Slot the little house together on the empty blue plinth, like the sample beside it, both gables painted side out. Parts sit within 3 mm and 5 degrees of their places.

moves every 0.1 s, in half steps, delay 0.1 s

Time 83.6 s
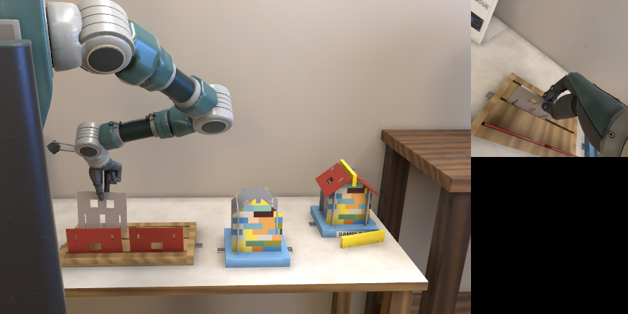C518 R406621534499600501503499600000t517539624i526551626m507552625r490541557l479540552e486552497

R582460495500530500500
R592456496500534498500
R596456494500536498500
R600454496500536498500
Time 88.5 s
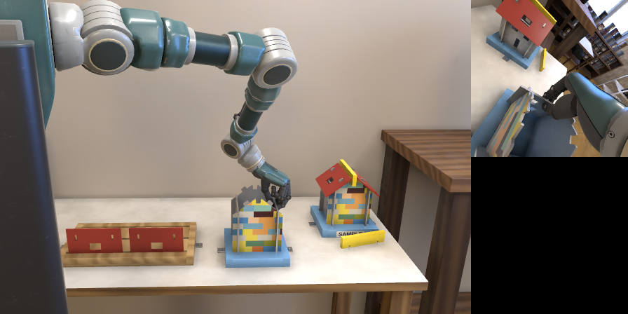C518 R530629532503600498600497499000t517539624i526551626m507552625r490541557l479540552e517520477

R500502498
hold
hold
R498504498t502522491i496489496m498490495
Rt501508498i499496499m499496499
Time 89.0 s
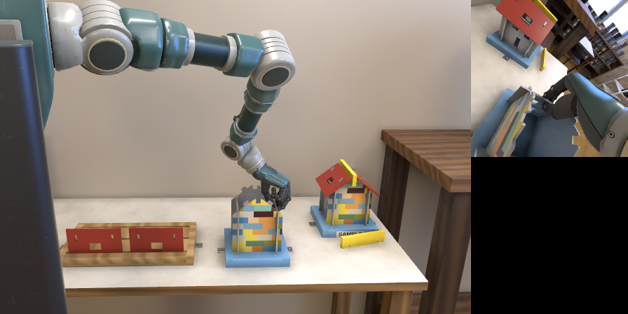C518 R530629532503600498600497499000t517539624i526551626m507552625r490541557l479540552e516521478

Rt500499500i500501500m500501500
R498502498t500499500i500502500
Rt500499499i501505501m501502499
R496496496t500499500i501504501m500503500
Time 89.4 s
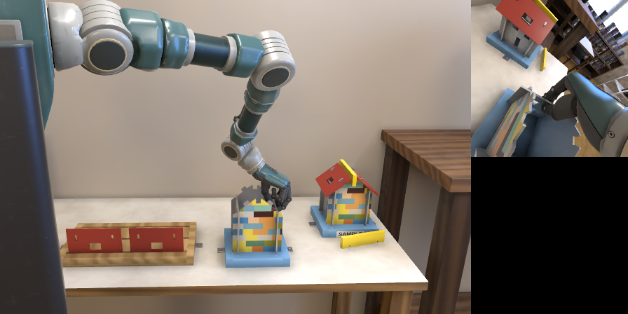C518 R530630532503600498600497498002t517535625i526551626m507553625r490541557l479540552e516521478

R496488496t500496499i501508499m500506500r500500501l500500501
R496476498t499491500i499516499m500511501r500499504l500499502
R490460498500496500500t499490500i498517498m499511501l500499505
R478450495500488500500t499495500i498510499m499508500r500500506l500499503
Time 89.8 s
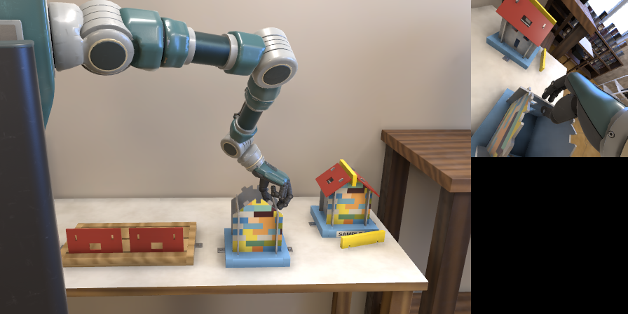C518 R529627532503600498600497499018t516529624i526563625m508563625r490540560l479539554e517520477

R452448490500474500500i498502500l500500502
R427454485500462502500r500501503l500500502
R407466482502452502500r500500502
R399482480502448502500
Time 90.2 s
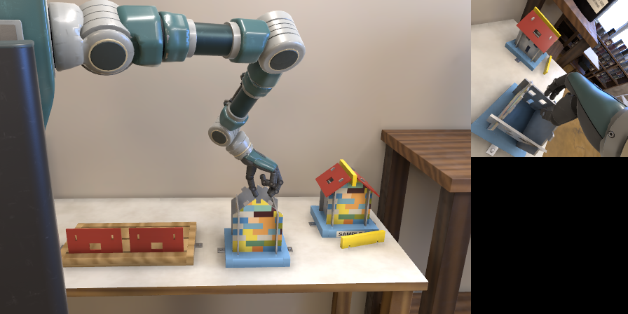C518 R518617530504600499598497520027t515526624i524568625m507568625r490540565l478539557e519511474

R393500480500444502500l501500502
R393514480500442502500
R391522480500442502500
R391524480500444504500
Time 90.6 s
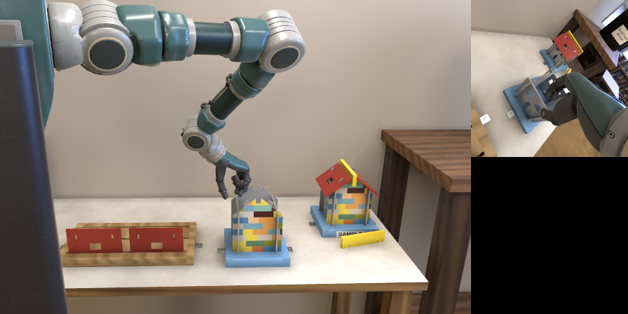C518 R496617526503600501581497558027t515526624i524568625m507568625r490540566l479539559e519511473

R391524480500444504500
R393524480500444502500
R393524480500444502500
R393524480500444502500e483540519
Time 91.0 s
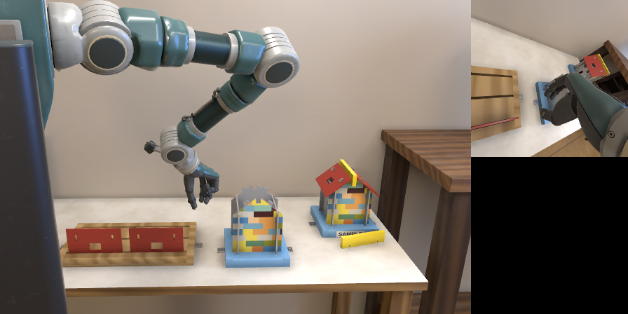C518 R473622522502600501551498586027t515526624i524568625m507568625r490540566l479539559e517519476

R393524480500442502500e479538523
R395524482500444504500
R411528483500452502500
R429528485500462502500
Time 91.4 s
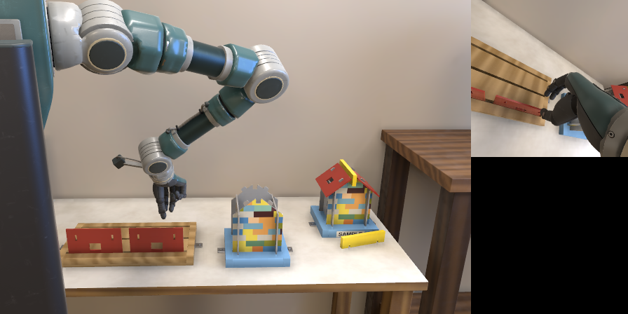C518 R450628519500600501512499599027t515526624i524568625m507568625r490540566l479539559e513528480

R456522490500478502500
R480516493500490500500
R494508496500496500500
hold
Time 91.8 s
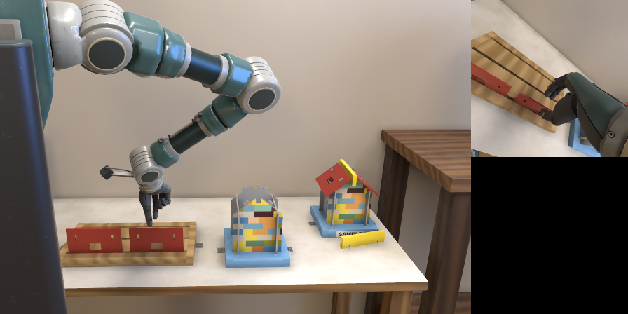C518 R442632517500600501497499600027t515526624i524568625m507568625r490540566l479539559e509535482

hold
R500506498t500502500i500498500m500498500
R500514498500502500500t500505500i500496500m500496500
R498526498i500496500m500496500
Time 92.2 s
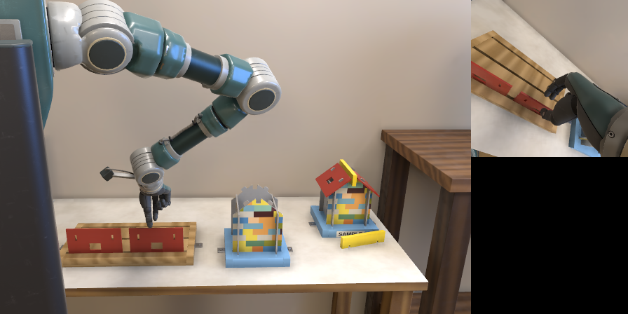C518 R442634517499600501497499600025t515527624i524567625m507567625r490540566l479539559e509535482

R498534500t500504500i500496500m500496500
R500538498500500500500t500504500i500496500m500496500
R500538498t500504500i500496500m500496500
R500530498t500504500i500496500m500495500
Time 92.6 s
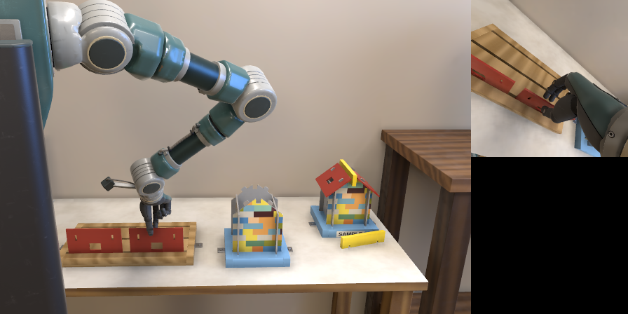C518 R442641517499600501497499600014t515533624i524561625m507562625r490540566l479539559e507540483

R498518498t500504500i500496500m500495500
R498508496t499504500i500496500m500495500
Rt499504500i500495500m500495500
Rt500504500i500495500m500495500
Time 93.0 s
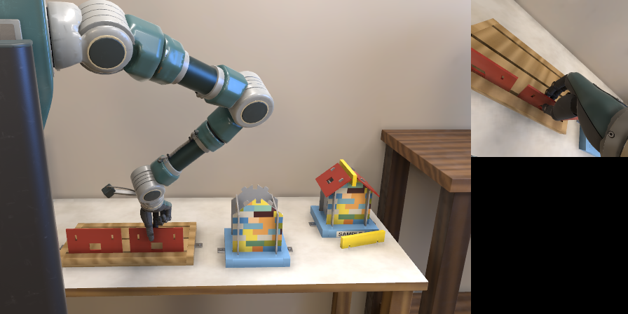C518 R442645517499600501497499600003t515537624i524556625m507556625r490540566l479539559e506543483

R500498498t500499500i500495500m499500500
Rt501507498i499498499m499497499
Rt502519493i498494497m499493496r500500498l500500498
Rt503529487i497489494m499488493r500500497
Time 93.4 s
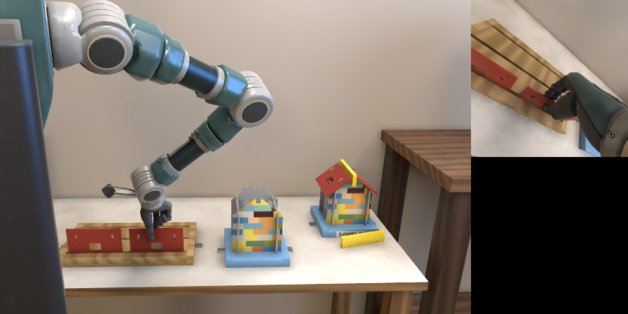C518 R442645517499600501497499600001t515538625i524554626m506554625r490540566l479539559e506542483

Rt503529486i497487494m499486492l501500497
Ri497486494r500500497
Rm501486492r500500497l501501497
Rt506527487
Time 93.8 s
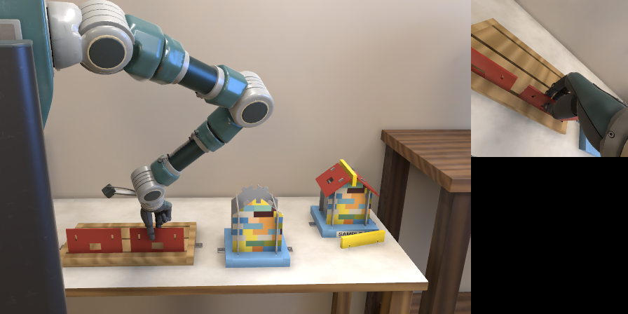C518 R442645518499600501497499600000t514540624i523553625m502553625r491540562l480539556e506543483

Rt507527487l500500499
hold
hold
hold
Rt504527487
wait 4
R498490498
R498480498
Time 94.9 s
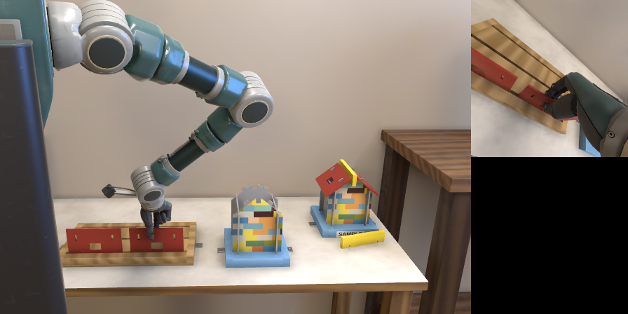C518 R442645517499600501497499600000t516540624i523553625m505553625r491540561l479539555e506543483

R500464498
R500454498
R498458498
R498470498
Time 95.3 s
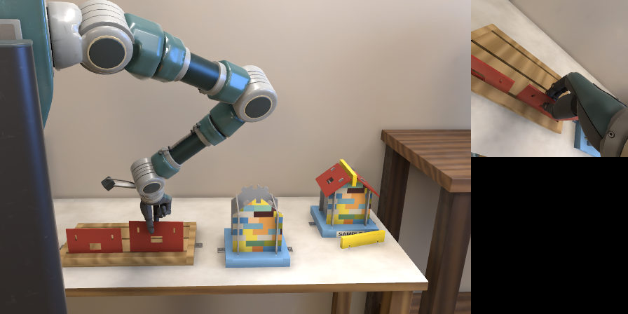C518 R442638517499600501497499600000t516540624i523554625m505553625r491540561l479539555e508539482

hold
R500494498
R500498498
hold
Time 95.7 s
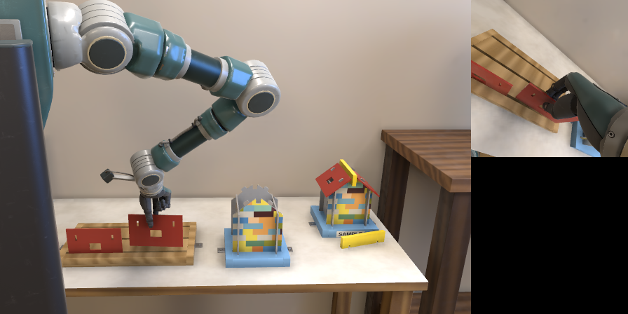C518 R442635517499600501497499600000t516540624i523554625m505553625r491540561l479539555e509537482

R498496498
R498488498
R500476498
R504460498498498500500
R512448500496492500500
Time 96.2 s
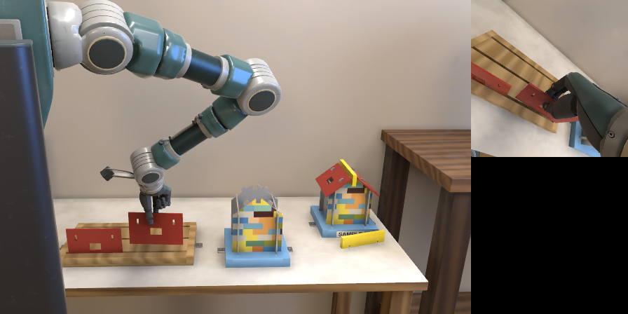C518 R443632518499600501497499600000t516540624i523554625m505553625r491540561l479539555e510535482

R526438503492484500500
R542432506488476498500
R560438506482468495500
R572446509478460495500
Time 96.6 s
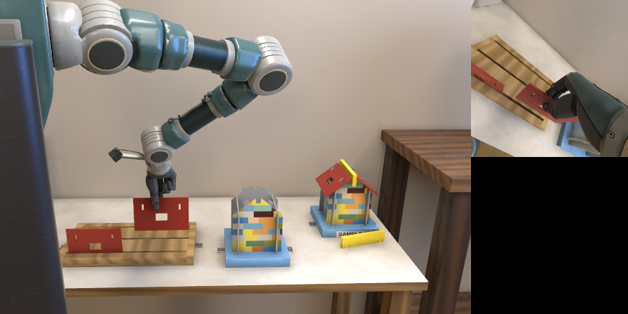C518 R448620518500600495487505599000t516540624i523554625m505553625r491540561l479539555e516521478

R572456511478460495500
R568464513480462493500
R564468510482462491500
R566468509482460491500e500460488
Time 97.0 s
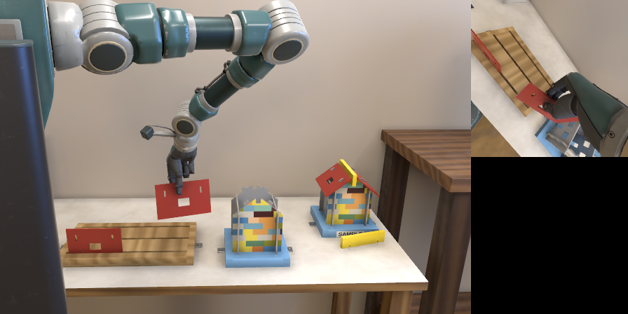C518 R464611520508598481461521590000t516540624i523554625m505553625r491540561l479539555e521505470

R568466509480458489500e500464492
R574464509481456485500
R578462509481452483500
R582466507481450481500
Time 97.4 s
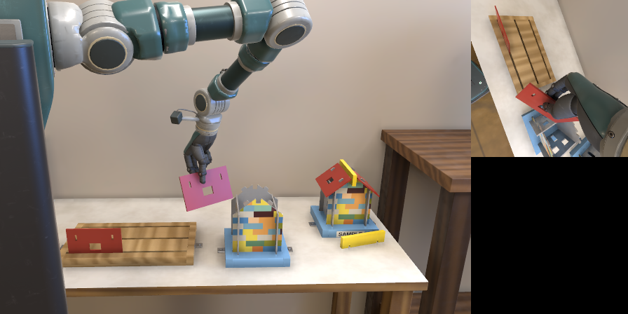C518 R479604523523594473439535571000t516540624i523554625m505553625r491540561l479539555e521498468

R582470507481448479500
R582480507485448477500
R582490507487450475500
R584506505489450474500
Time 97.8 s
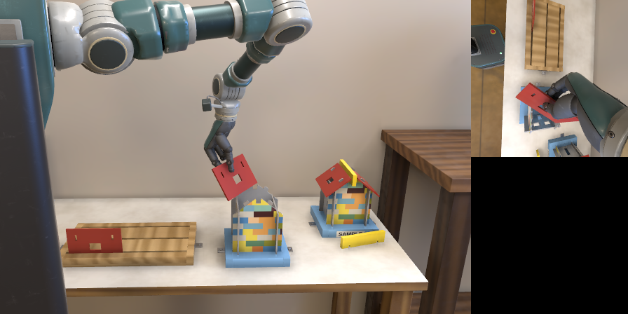C518 R498598525546585475425553540000t516540624i523554625m505553625r491540561l479539555e521497468

R582520503491450474500
R576538503493454476500
R570550503497458478500
R554556502499466480500
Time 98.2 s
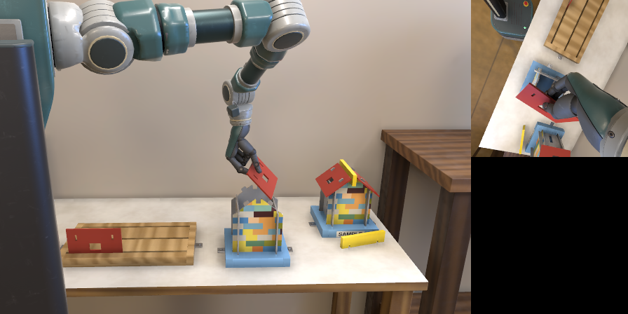C518 R516601527567573489428568509000t516540624i523554625m505553625r491540561l479539555e520501470

R536556499501474484500
R516548499500484490500
R504536498500490496500
R496522498
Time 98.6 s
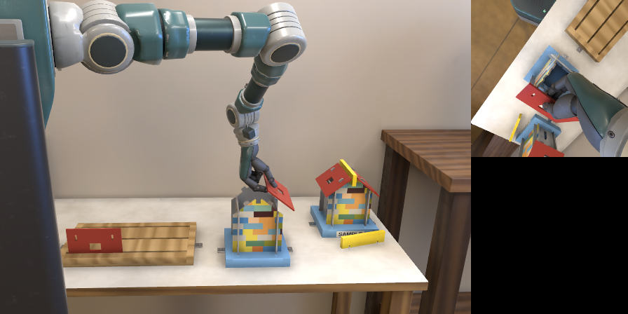C518 R526613528576565503436576495000t516540624i523554625m505553625r491540561l479539555e519508473

R494512496
hold
hold
hold
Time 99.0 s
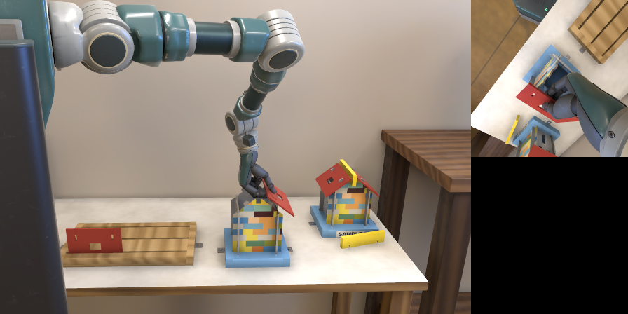C518 R525617529576564504436576494000t516540624i523554625m505553625r491540561l479539555e519511474

R496498498
R496500498
R494502498500502500500
R496502498
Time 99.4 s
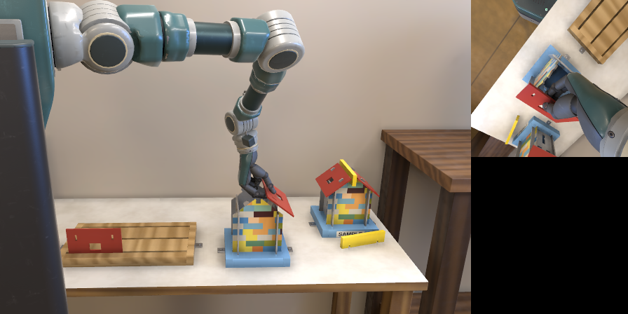C518 R525617529576565504436576494000t516540624i523554625m505553625r491540561l479539555e519511474

hold
hold
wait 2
R496500496500500502500
R494502496
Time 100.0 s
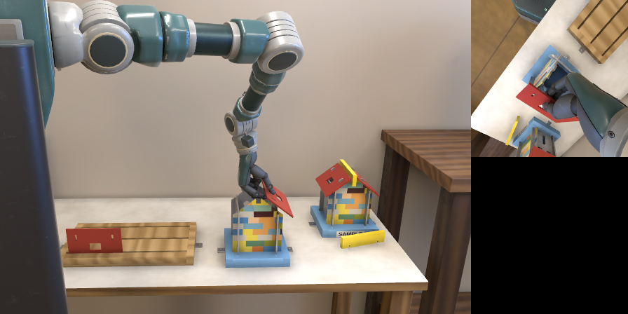C518 R525617529576565503435576494000t516540624i523554625m505553625r491540561l479539555e519512474

R492504496
R492506498
R492506498
R494504498
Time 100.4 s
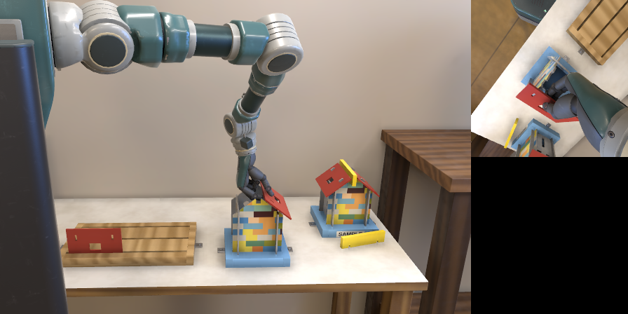C518 R523619529576565503435576494000t516540624i523554625m505553625r491540561l479539555e519512474

R492504496
R494504496
R494502496
hold
